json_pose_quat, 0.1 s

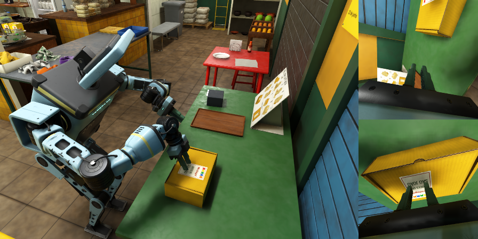R 640 -110 107, 42 -5 -90, 8 100 -2, 30. L 545 137 168, 86 -7 -50, -50 4 -86, 14. Base. Camera 789 -763 810, -22 79 -57, 96 28 1
{"right": {"position": [0.640, -0.110, 0.107], "rotation": [0.218, 0.035, 0.975, -0.019], "gripper": 0.030}, "left": {"position": [0.545, 0.137, 0.168], "rotation": [0.338, -0.588, 0.637, -0.366], "gripper": 0.014}, "base": [0.000, 0.000, 0.000]}

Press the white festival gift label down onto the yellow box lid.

{"right": {"position": [0.631, -0.109, 0.097], "rotation": [0.217, 0.035, 0.975, -0.020]}, "left": {"rotation": [0.338, -0.587, 0.637, -0.367]}}
